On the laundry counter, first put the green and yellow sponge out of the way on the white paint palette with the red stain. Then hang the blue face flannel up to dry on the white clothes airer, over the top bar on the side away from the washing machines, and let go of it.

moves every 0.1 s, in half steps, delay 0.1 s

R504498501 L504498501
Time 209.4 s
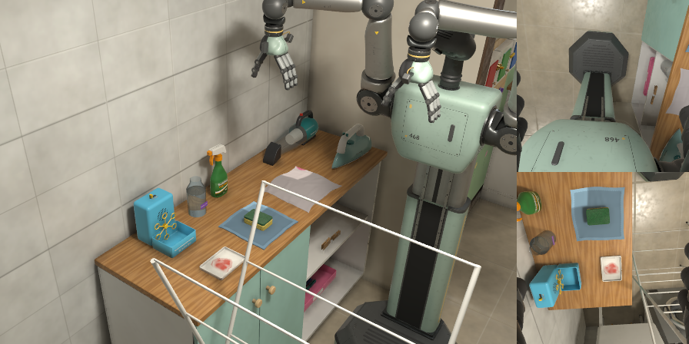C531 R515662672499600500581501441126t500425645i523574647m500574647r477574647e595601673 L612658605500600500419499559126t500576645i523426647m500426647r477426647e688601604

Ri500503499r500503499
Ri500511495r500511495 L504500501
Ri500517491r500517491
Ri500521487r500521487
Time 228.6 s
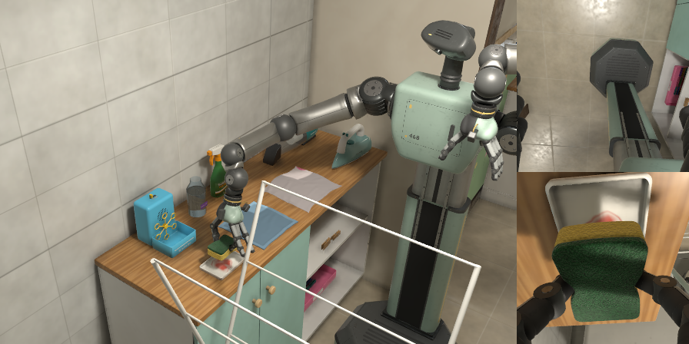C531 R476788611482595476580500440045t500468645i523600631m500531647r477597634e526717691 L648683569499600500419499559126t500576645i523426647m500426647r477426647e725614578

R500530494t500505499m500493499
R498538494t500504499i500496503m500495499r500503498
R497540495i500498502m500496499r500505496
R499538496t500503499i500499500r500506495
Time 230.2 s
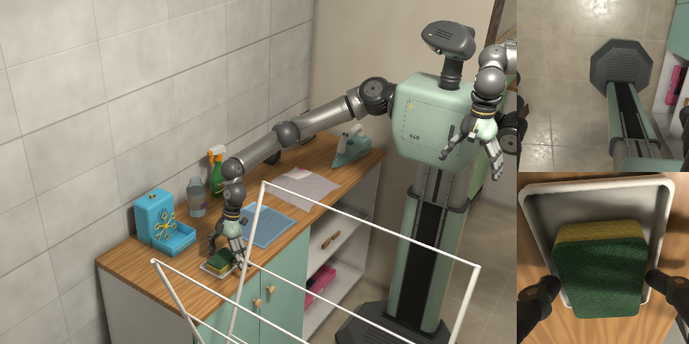C531 R474801609482596476581501441071t500455645i523598634m500543647r477598633e528722687 L648683569499600500419499559126t500576645i523426647m500426647r477426647e725614578

R503448505t500502500m500498500
R505428519502496499500t500505500m500495500
R513426540504492499500t500509500m500492500r500505496e484460533
R520450569506484498500t500511500m500489500e483450560
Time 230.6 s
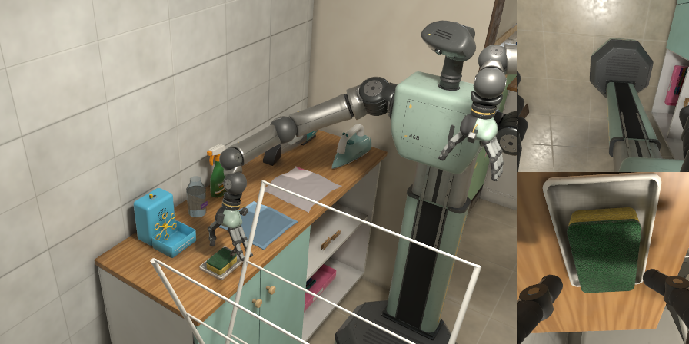C531 R475789612483596477582501443065t500457645i523598634m500540647r477598633e527718689 L648683568499600500419499559126t500576645i523426647m500426647r477426647e725614578

R527482594510478497500t500512500m500489500e490450579
R531496608509476495500t500503500m500495500r500502498e498456585
R533500607509476495500m500499500r500502498e506462583
R532500605509476495500t500502500m500498500
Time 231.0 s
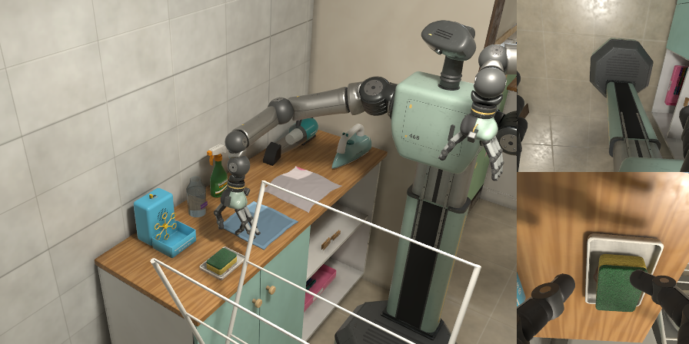C531 R480785632488597480590503456046t500467645i523598634m500531647r477601631e525708707 L648683569499600500419499559126t500576645i523426647m500426647r477426647e725613578

R532498603509476495500t500502500r500502498
R532496603510476497500t500506499i500503497m500491498r500501499
R532498603510476497500t500502500i500505496m500498500r500502498
R530498606512476497500t500503500m500497500
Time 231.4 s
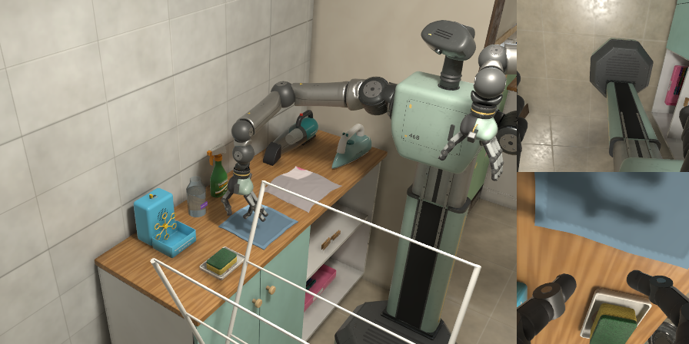C531 R487785655493599486596504474039t500469645i523597634m500526646r477600632e528699724 L648683569499600500419499559126t500576645i523426647m500426647r477426647e725613577

R530498604509476495500t500501500m500503501r500504496
R532496603509476495500
R532496605510476497500i500502498
R531498601510476497500m500501500
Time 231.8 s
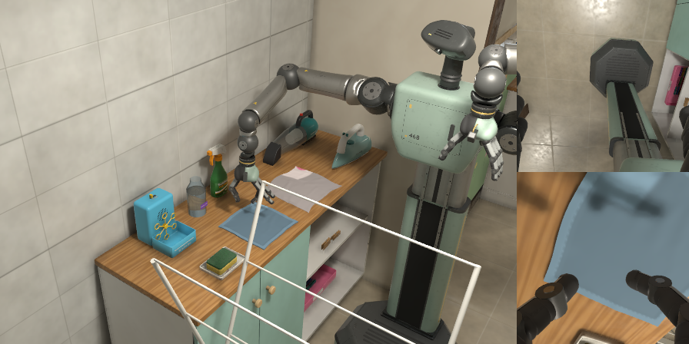C531 R493785678497600492600502492040t500470645i523601630m500528647r477600632e534686738 L648683569499600500419499559126t500576645i523426647m500426647r477426647e725613577

R532500603510476497500
R529512594508478498500i500502498
R523526579508482498500
R515538548
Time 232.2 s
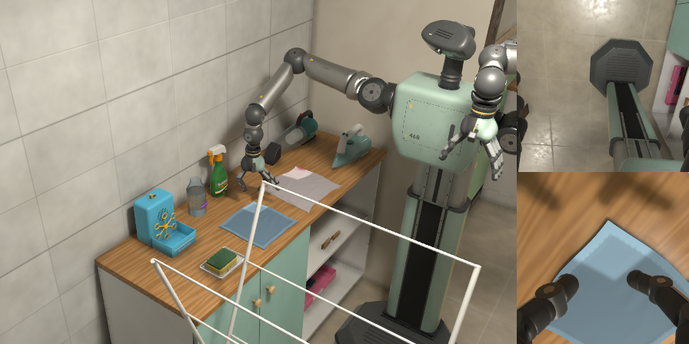C531 R499787699499600498600501510040t500470645i523601631m500528647r477600632e540673745 L648683569499600500419499559126t500576645i523426647m500426647r477426647e725613577

R507538517502498499500
R502522501i500503497
R502506499
hold
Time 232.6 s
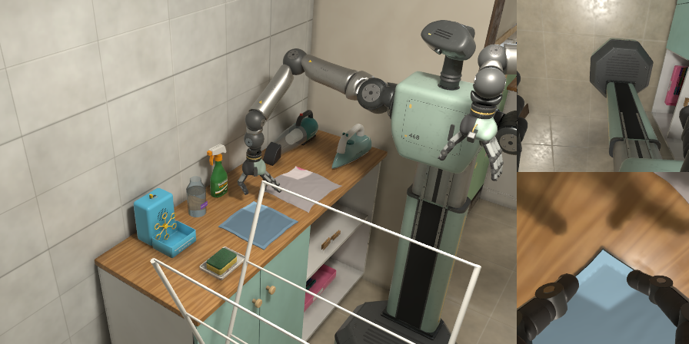C531 R500794703500600500599500512040t500470645i523601631m500528647r477600632e540674745 L648683569499600500419499559126t500576645i523426647m500426647r477426647e725613577

hold
R504498499
R504508484500498500500
R504518470
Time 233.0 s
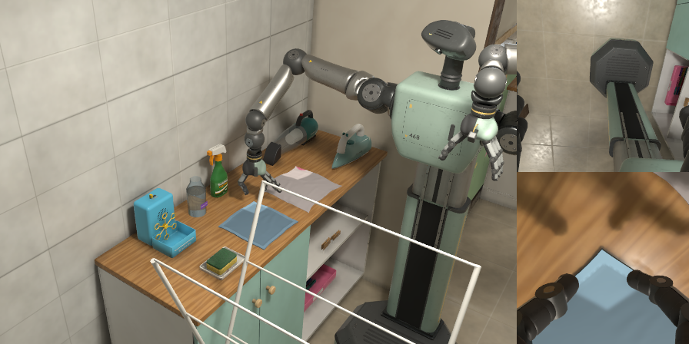C531 R500794703500600500599500512040t500470645i523601631m500528647r477600632e540674745 L648683569499600500419499559126t500576645i523426647m500426647r477426647e725613577

R505524464
R504528462
R505530474
R505528488
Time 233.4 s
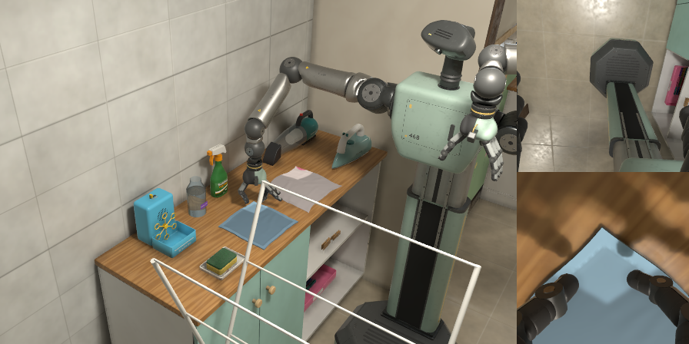C531 R501800695500600500599500513040t500470645i523601631m500528647r477600632e537681742 L648683568499600500419499559126t500576645i523426647m500426647r477426647e725613577

R503516497
R502506499
R502500501
R504500501
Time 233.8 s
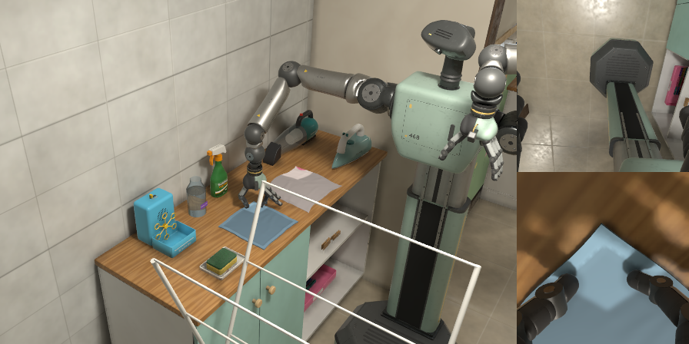C531 R501804694500600500599500513040t500470645i523601631m500528647r477600632e536685740 L648683569499600500419499559126t500576645i523426647m500426647r477426647e725613577

hold
hold
hold
hold
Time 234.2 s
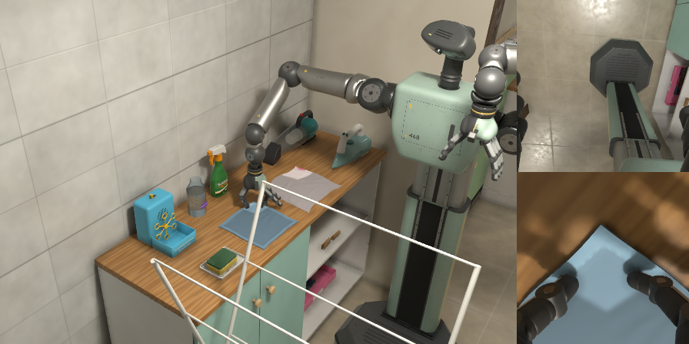C531 R501804694500600500599500513040t500470645i523601631m500528647r477600632e536685740 L648683569499600500419499559126t500576645i523426647m500426647r477426647e725613577

R502500499
hold
R502502501
hold
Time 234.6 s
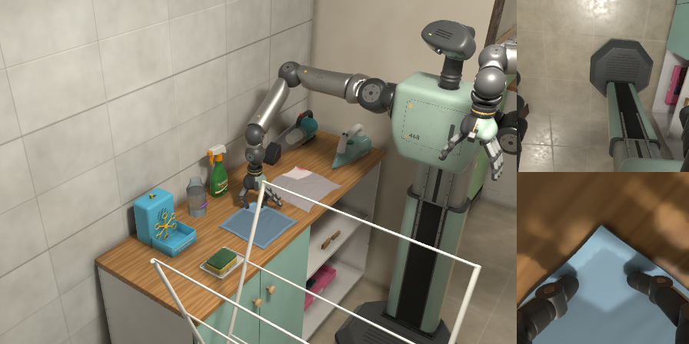C531 R501805694500600500599500513040t500470645i523601631m500528647r477600632e535685740 L648683569499600500419499559126t500576645i523426647m500426647r477426647e725613577

hold
R502502499
hold
Rt500500501
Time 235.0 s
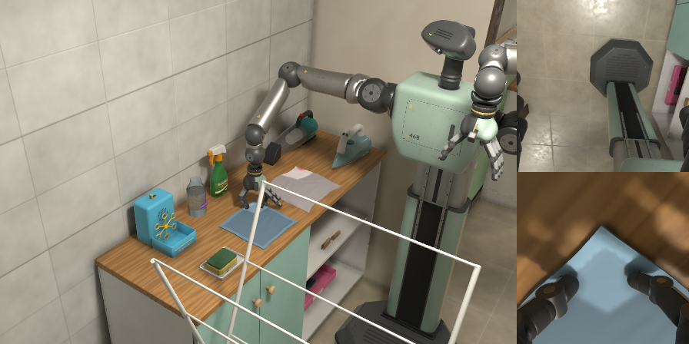C531 R501805694500600500599500513040t500471644i523601631m500528646r477600632e535685740 L648683569499600500419499559126t500576645i523426647m500426647r477426647e725613577

hold
hold
R504500501
hold
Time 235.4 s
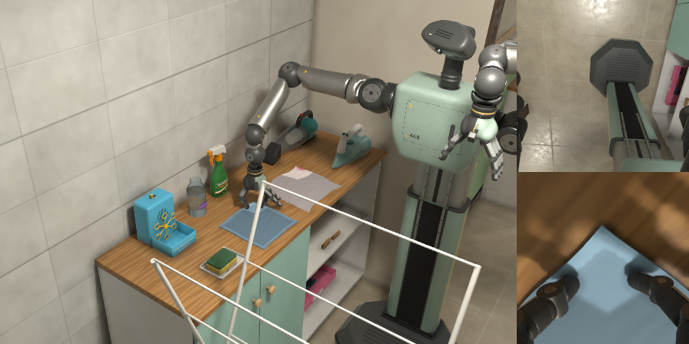C531 R501805694500600500599500513040t500471645i523601631m500528646r477600632e535685740 L648683569499600500419499559126t500576645i523426647m500426647r477426647e725613577

Rt500504500i500502498m500497500r500503497
Rt500506500m500495500
hold
Rt500506500m500495500r500503497
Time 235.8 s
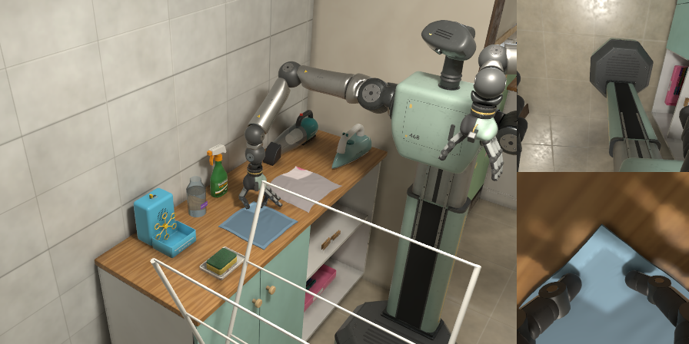C531 R501805694500600500599500513034t500473645i523600631m500526646r477600632e535685740 L648683569499600500419499559126t500576645i523426647m500426647r477426647e725613577

Rt500506500m500495500
Rt500506500m500495500
Rt500506500m500495500
Rt500506500m500495500
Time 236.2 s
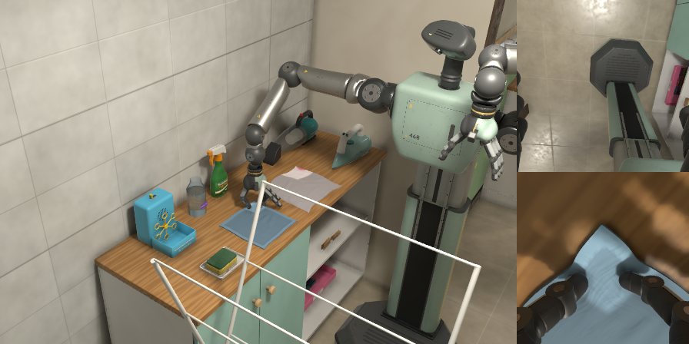C531 R501805694500600500599500513024t500479645i523600632m500521646r477599632e535685740 L648683569499600500419499559126t500576645i523426647m500426647r477426647e725613577

Rt500506500m500495500
Rt500506500m500495500
Rt500506500m500495500
Rt500506500m500495500
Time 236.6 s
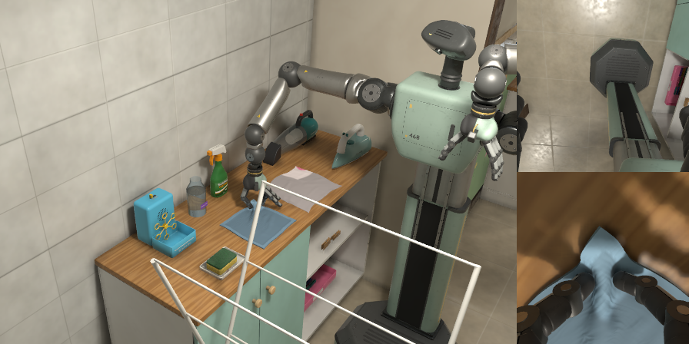C531 R501805694500600500599500513011t500486645i523600632m500515647r477599632e535685740 L648683569499600500419499559126t500576645i523426647m500426647r477426647e725613577

Rt500506500m500495500
Rt500506500m500495500
Rt500506500m500495500
Rt500506500m500494500
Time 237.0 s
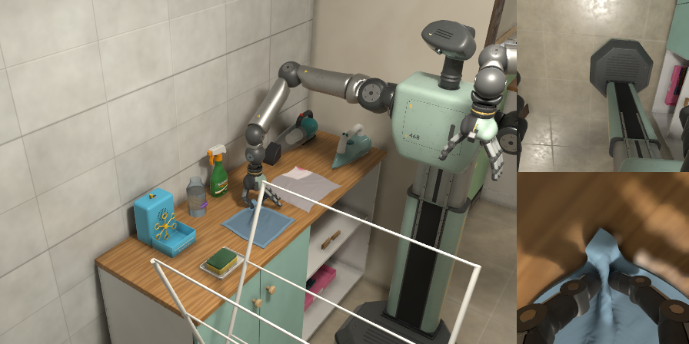C531 R501805694500600500599500513004t500490646i523600632m500512647r477599632e535685740 L648683569499600500419499559126t500576645i523426647m500426647r477426647e725613577

Rt500501499m500493499
R504502501t500506497i500502498m500491496r500503497
Rt500511495i500499500m500485493r500500499
R502500501t500515493i500496503m500480490r500497503
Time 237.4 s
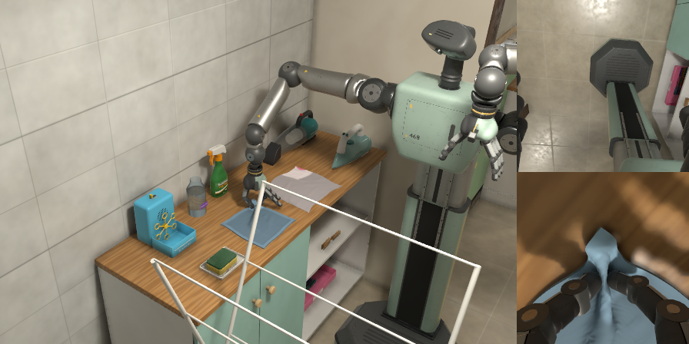C531 R501805694500600500599500513003t500490646i523599632m500511648r477599633e536685740 L648683569499600500419499559126t500576645i523426647m500426647r477426647e725613577

Ri500494505r500495504
Rt500514494i500495504r500495504
Ri500497502r500495503
Ri500497502r500496503
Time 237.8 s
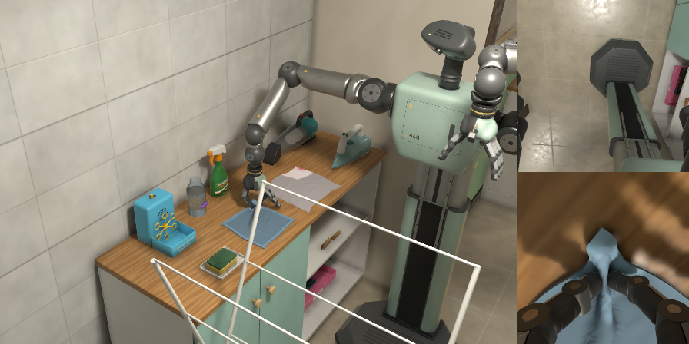C531 R501805694500600500599500513002t500491646i523592638m500511647r477593637e536685740 L648683569499600500419499559126t500576645i523426647m500426647r477426647e725613577

Rr500497502
R499486498498500501500i500498501r500495503
R495466491494502502500i500498501r500498501
R492440484490502503500i500497502r500498501
